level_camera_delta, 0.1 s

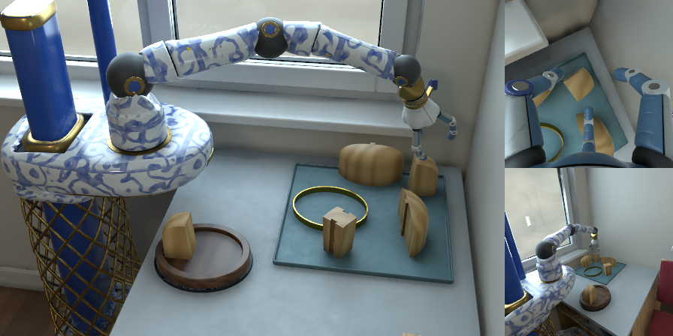R 438 946 1459, 40 90 19, 42 1 -91, 84, tips 0 -50 146, 43 25 146, -44 25 146. Base. Camera 1112, -1 57 82, 100 2 0

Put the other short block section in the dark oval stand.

R502515500500500500499t500500500i500500500m500500500 B500500500
